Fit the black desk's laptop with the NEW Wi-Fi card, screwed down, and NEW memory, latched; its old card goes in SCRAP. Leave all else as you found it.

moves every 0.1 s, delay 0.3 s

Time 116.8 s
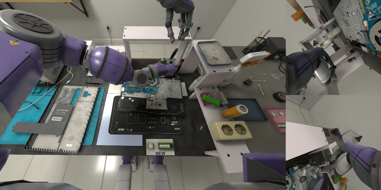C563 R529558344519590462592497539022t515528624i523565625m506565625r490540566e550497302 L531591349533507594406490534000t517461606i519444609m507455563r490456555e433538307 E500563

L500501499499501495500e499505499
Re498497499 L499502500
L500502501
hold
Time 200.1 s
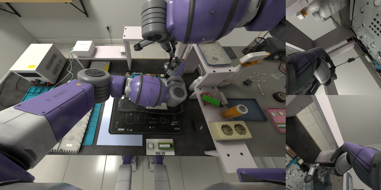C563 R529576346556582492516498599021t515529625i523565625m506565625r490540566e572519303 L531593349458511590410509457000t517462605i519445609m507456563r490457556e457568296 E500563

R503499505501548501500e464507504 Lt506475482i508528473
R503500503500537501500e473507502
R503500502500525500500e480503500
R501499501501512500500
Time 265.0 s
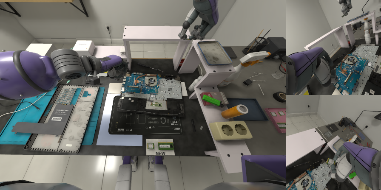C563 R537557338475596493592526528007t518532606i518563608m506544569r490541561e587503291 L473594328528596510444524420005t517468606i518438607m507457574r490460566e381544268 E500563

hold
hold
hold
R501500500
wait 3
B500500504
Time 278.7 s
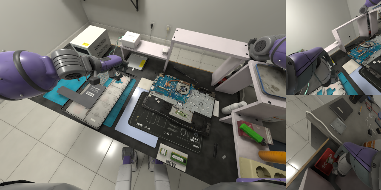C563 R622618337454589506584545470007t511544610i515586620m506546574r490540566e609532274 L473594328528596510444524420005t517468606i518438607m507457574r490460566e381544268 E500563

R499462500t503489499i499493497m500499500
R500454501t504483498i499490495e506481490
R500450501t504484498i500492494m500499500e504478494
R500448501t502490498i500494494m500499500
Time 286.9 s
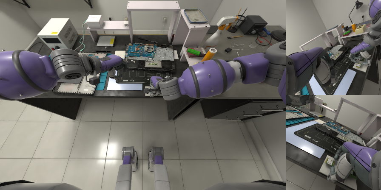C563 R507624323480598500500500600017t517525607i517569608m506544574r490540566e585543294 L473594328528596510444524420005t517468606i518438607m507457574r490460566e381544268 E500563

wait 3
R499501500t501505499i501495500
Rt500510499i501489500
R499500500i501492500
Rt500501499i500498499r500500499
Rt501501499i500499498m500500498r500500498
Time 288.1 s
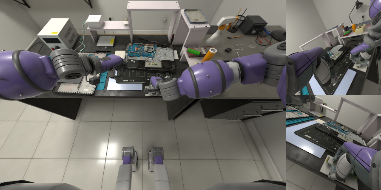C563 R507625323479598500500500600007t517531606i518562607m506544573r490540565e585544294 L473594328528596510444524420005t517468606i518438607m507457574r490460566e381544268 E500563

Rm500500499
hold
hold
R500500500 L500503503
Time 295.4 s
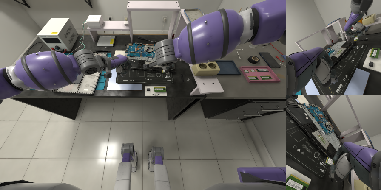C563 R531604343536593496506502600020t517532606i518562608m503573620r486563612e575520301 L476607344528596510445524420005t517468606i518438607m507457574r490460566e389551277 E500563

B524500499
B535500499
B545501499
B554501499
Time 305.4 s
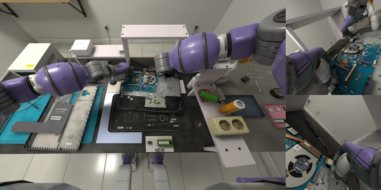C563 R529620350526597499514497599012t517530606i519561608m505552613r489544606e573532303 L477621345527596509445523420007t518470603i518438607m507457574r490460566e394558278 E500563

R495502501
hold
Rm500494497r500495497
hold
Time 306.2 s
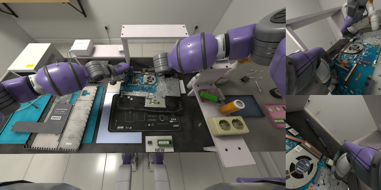C563 R528620351526597499514497599009t515530606i519561607m505547610r489539604e572533303 L476621345527596509445523420007t518470603i518438607m507457574r490460566e393558278 E500563

hold
hold
hold
hold
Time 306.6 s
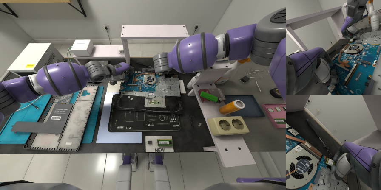C563 R528620351526597499514497599007t515530606i519561607m505542608r490536602e572533303 L476621345527596509445523420007t518470603i518438607m507457574r490460566e393558278 E500563

hold
hold
hold
Lt499506502
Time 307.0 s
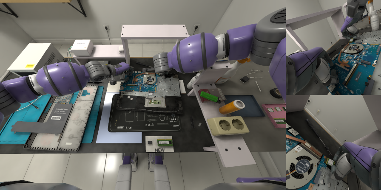C563 R528620351526597499514497599006t515530606i519561607m505540607r490536602e572533303 L476621345527596509445523420007t518470603i518438607m507457574r490460566e393558278 E500563

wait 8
R496501500
R495502500
R494502500
R495502501m500497498
R495502501m501495498
R494502500
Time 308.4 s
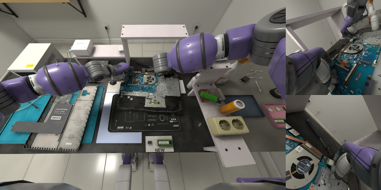C563 R527620351526597499514497599006t516530606i519561608m505540606r490536602e571533303 L476621345527596509445523420007t518470603i518438607m507457574r490460566e393558278 E500563

R494502500m501497499 Lt500506502
Rm500500501
Rt500504499m500501501 Lt500506502
hold
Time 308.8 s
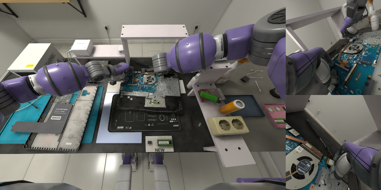C563 R527620351526597499514497599004t517530606i519561608m506537606r490536602e571533303 L476621345527596509445523420007t518470603i518438607m507457574r490460566e393558278 E500563

hold
hold
hold
hold
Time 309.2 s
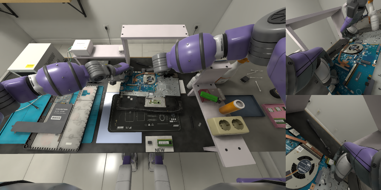C563 R527620351526597499514497599003t517532606i518562608m506538606r490536602e571533303 L476621345527596509445523420007t518470603i518438607m507457574r490460566e393558278 E500563

hold
hold
hold
hold
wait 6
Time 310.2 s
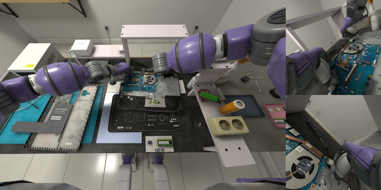C563 R527620351526597499514497599004t517531606i518562608m506538606r490536602e571533303 L476621345527596509445523420008t518470603i518438607m507457574r490460566e393558278 E500563

hold
hold
R495502500
hold
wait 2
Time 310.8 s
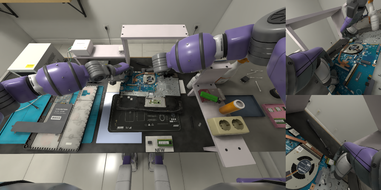C563 R527620351526597499514497599004t517530606i518562608m506538606r490536602e571533303 L476621345527596509445523420008t518471603i518438607m507457574r490460566e393558278 E500563

hold
hold
hold
hold
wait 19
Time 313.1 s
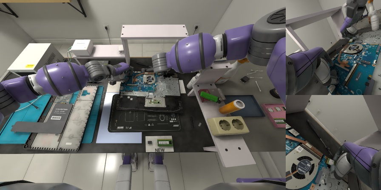C563 R527620351526597499514497599004t517531606i518562608m506538606r490536602e571533303 L476621345527596509445523420008t518471603i518438607m507457574r490460566e393558278 E500563

hold
hold
Ri500498499
hold
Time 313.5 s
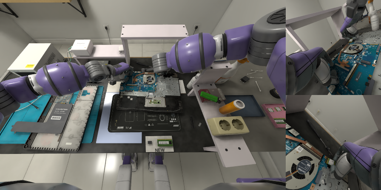C563 R527620351526597499514497599004t517531606i518562608m506538606r490536602e571533303 L476621345527596509445523420008t518471603i518438607m507457574r490460566e393558278 E500563

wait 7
Lt499505502
hold
hold
hold
hold
hold
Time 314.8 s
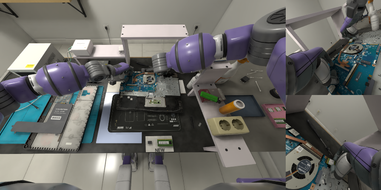C563 R527620351526597499514497599004t517531606i518562608m506538606r490536602e571533303 L476621345527596509445523420008t518471603i518438607m507457574r490460566e393558278 E500563

Lt500505502
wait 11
Lt500505502
hold
hold
L499511498
R495502500 L499512498
R494502500 L500513498
R493503500
R492503500 L500514498
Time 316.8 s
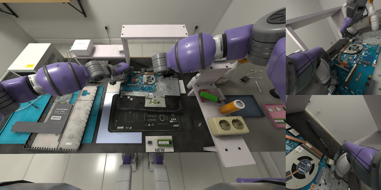C563 R527620351526597499514497599004t517531606i518562608m506538606r490536602e571533303 L476621345527596509445523420009t518472603i518438607m507457574r490460566e393558278 E500563

R492503500i500498499
hold
L500514498
hold
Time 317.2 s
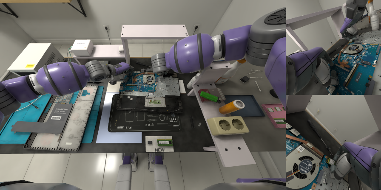C563 R526621351526597499514497599004t517531606i518563609m506537606r490536602e570534304 L476621346527596509445523420010t517473603i518438607m507457574r490460566e394558278 E500563

hold
Ri501496498
Ri501497498 Lt502504502
hold
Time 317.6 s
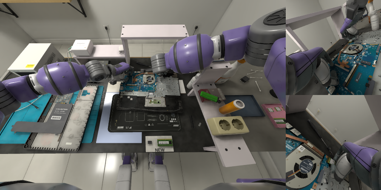C563 R526621351526597499514497599004t517532606i517564609m506537606r490536602e570534304 L476621346527596509445523420010t517473603i518438607m507457574r490460566e394558279 E500563

hold
Lt502503503
hold
hold
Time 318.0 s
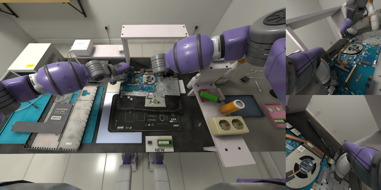C563 R526621351526597499514497599004t517532606i518564609m506537606r490536602e570534304 L476621346527596509445523420010t517473603i518438607m507457574r490460566e394558279 E500563

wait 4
Lt503504502
hold
Lt503504503
hold
hold
R496500501 L500513497
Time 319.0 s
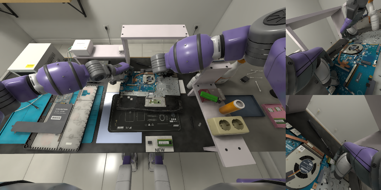C563 R526621351526597499514497599004t517532606i518564609m506537606r490536602e570534304 L476621346527596509444523420010t518473603i518438607m507457574r490460566e394558279 E500563

R497500501 L499512497
R498500501 L499511497
L499511497
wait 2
Lt501504502
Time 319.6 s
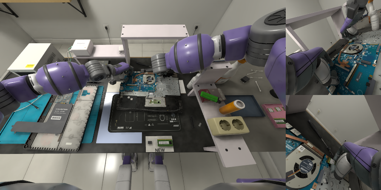C563 R526621351526597499514498599004t517532606i518564609m506537606r490536602e570534303 L476621346527596509444523420010t518472603i518438607m507457574r490460566e394558278 E500563

hold
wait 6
Lt500504502
hold
hold
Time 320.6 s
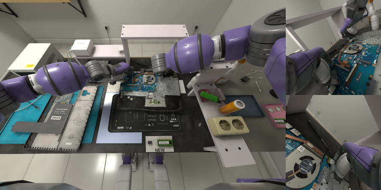C563 R526621351526597499514497599004t518532606i518564609m506537606r490536602e570534303 L476621346527596509445523420009t518472603i518438607m507457574r490460566e394558278 E500563

hold
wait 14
Lt500504502
hold
hold
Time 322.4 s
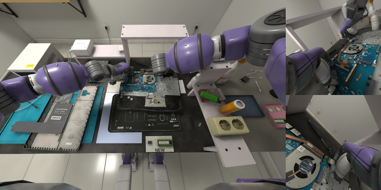C563 R526621351526597499514497599004t518532606i518564609m506537606r490536602e570534303 L476621345527596509445523420010t518472603i518438607m507457574r490460566e394558278 E500563

hold
hold
hold
hold
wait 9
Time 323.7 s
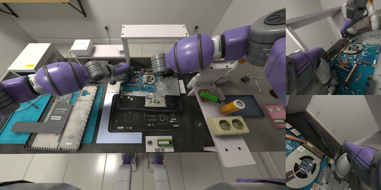C563 R526621351526597499514497599004t518532606i518564609m506537606r490536602e570534303 L476621345527596509445523420010t518472603i518438607m507457574r490460566e394558278 E500563

hold
hold
hold
hold
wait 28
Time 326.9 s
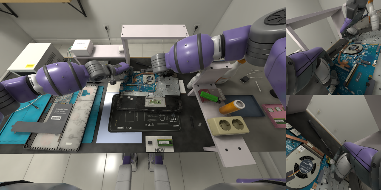C563 R526621351526597499514497599004t518532606i518564609m506537606r490536602e570534304 L476621345527596509445523420010t518472603i518438607m507457574r490460566e394558278 E500563

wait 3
R500500500 L499511498
R501499500501500499500 L499511499
R500498501501499496500
R499499501502497492500e489496504
R499500501502496490500
R499500501502497491500 Lt499503502
R499500501501498494500
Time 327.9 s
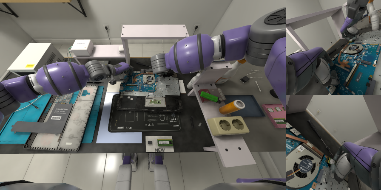C563 R526620351528596500513496599003t518532606i518564609m506537606r490536602e570534304 L476621346527596509445523420010t518473603i518438607m507457574r490460566e394558278 E500563

hold
hold
hold
hold
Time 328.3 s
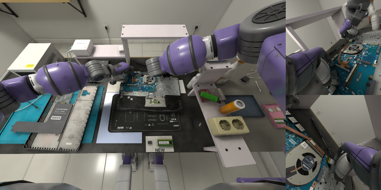C563 R526620351540592504508492599004t518532606i518564609m506537606r490536602e564533305 L476621346527596509445523420010t518473603i518438607m507457574r490460566e394558278 E500563

hold
hold
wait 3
Lt499503502
hold
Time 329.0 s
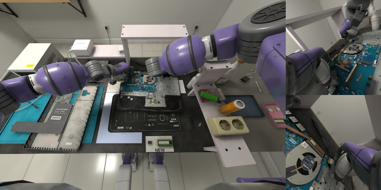C563 R526620351540592504507492599004t518532606i518564609m506537606r490536602e564533305 L476621346527596509445523420010t518473603i518438607m507457574r490460566e394558278 E500563

hold
hold
hold
hold
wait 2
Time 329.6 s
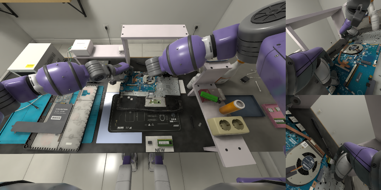C563 R526620351540592504507492599004t518532606i518564609m506537606r490536602e564533305 L476621346527596509445523420010t518473603i518438607m507457574r490460566e394558278 E500563

hold
hold
hold
Lt498503502
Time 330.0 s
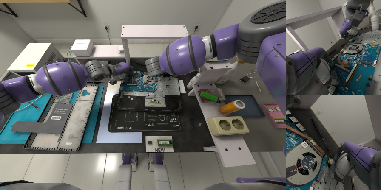C563 R526620351540592504507492599004t518532606i518564609m506537606r490536602e564533305 L476621346527596509445523420010t518473603i518438607m507457574r490460566e394558278 E500563

hold
hold
hold
hold
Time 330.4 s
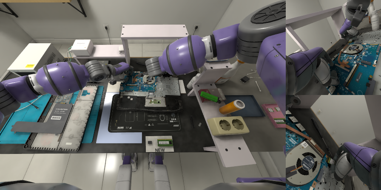C563 R526620351540592504507492599004t518532606i518564609m506537606r490536602e564533305 L476621346527596509445523420010t518473603i518438607m507457574r490460566e394558278 E500563

hold
Lt499503502
hold
hold
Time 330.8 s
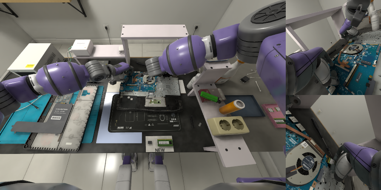C563 R526620351540592504507492599004t518532606i518564609m506537606r490536602e564533305 L476621346527596509445523420010t518473603i518438607m507457574r490460566e394558278 E500563

hold
hold
hold
hold
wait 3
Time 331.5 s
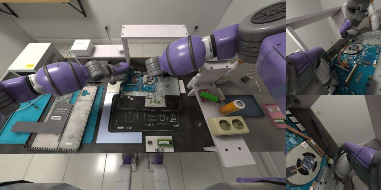C563 R526620351540592504507492599004t518532606i518564609m506537606r490536602e564533305 L476621346527596509445523420010t518473603i518438607m507457574r490460566e394558278 E500563

hold
hold
hold
hold
R499501501
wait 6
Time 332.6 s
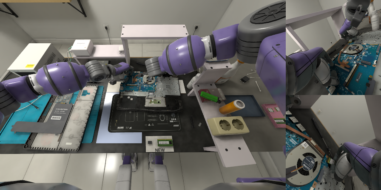C563 R526620351540592504507492599004t518532606i518564609m506537606r490536602e564533306 L476621346527596509445523420010t518473603i518438607m507457574r490460566e394558278 E500563

Lt500503502
hold
hold
hold
hold
hold
Lt499503502
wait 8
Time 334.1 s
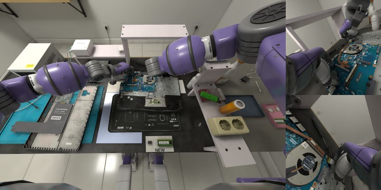C563 R526620351540592504507492599003t518532606i518564609m506537606r490536602e564533305 L476621346527596509445523420010t518473603i518438607m507457574r490460566e394558278 E500563

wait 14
Lt498503502
hold
hold
hold
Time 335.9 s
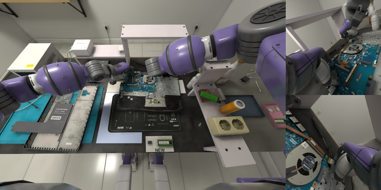C563 R526620351540592504507492599003t518532606i518564609m506537606r490536602e564533306 L476621346527596509445523420010t518473603i518438607m507457574r490460566e394558278 E500563

hold
hold
Lt499503502
hold
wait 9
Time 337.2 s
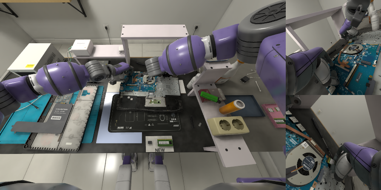C563 R526620351540592504507492599004t518532606i518564609m506537606r490536602e564533306 L476621346527596509445523420010t518473603i518438607m507457574r490460566e394558278 E500563

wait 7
R499501501
hold
Lt500503502
R500501500
hold
hold
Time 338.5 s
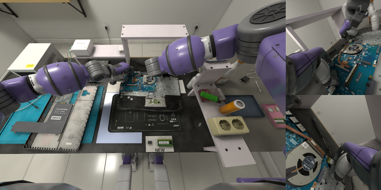C563 R526620351540592504507492599004t518532606i518564609m506537606r490536602e564533306 L476621346527596509445523420010t518473603i518438607m507457574r490460566e394558278 E500563

hold
hold
hold
Lt499503502
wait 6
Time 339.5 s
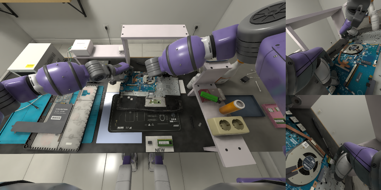C563 R526620351540592504507492599003t518532606i518564609m506537606r490536602e564534305 L476621346527596509445523420010t518473603i518438607m507457574r490460566e394558278 E500563

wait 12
Lt498503502
hold
hold
hold
hold
hold
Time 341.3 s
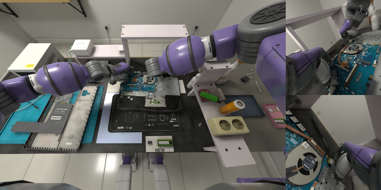C563 R526620351540592504507492599004t518532606i518564609m506537606r490536602e564534305 L476621346527596509445523420010t518473603i518438607m507457574r490460566e394558278 E500563

Lt499503502
hold
hold
hold
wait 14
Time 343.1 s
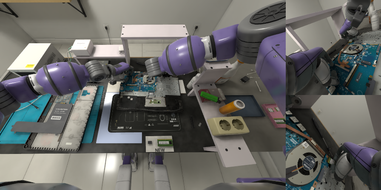C563 R526620351540592504507492599004t518532606i518564609m506537606r490536602e564534305 L476621346527596509445523420010t518473603i518438607m507457574r490460566e394558278 E500563

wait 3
Lt500503502
hold
R499501501
hold
R499501501
R498501501
L500511498t499503502
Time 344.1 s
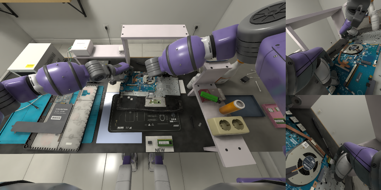C563 R526620351540592504507492599003t518532606i518564609m506537606r490536602e564534306 L476621346527596509445523420010t518473603i518438607m507457574r490460566e394558278 E500563

R497502501
hold
hold
hold
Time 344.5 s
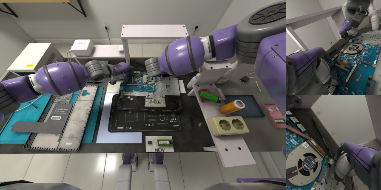C563 R526620351540592504508492599004t517532606i518564609m506537606r490536602e564534306 L476621346527596509445523420010t518473603i518438607m507457574r490460566e394558278 E500563

hold
hold
R496501501
hold
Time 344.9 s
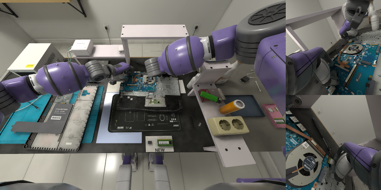C563 R526621351540592504508492599004t517532606i518564609m506537606r490536602e563534306 L476621346527596509445523420010t517473603i518438607m507457574r490460566e394558278 E500563

Lt501503502
hold
hold
hold
hold
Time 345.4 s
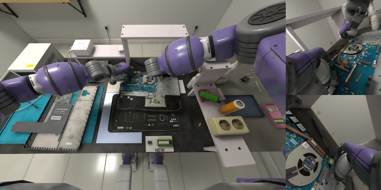C563 R525621351540592504508492599004t517532606i518564609m506537606r490536602e563534306 L476621346527596509445523420010t517473603i518438607m507457574r490460566e394558278 E500563

hold
hold
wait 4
R497501500 Lt501503503
hold
